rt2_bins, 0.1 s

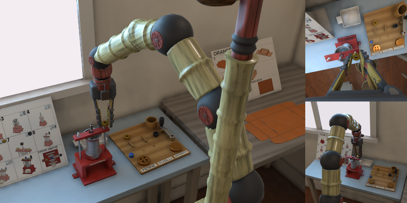R 676 -31 240, -1 0 -100, -39 -92 1, 25. Camera -304 641 1118, 61 -57 -55, -67 -74 3

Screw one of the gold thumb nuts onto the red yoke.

0 128 129 127 128 128 128 255
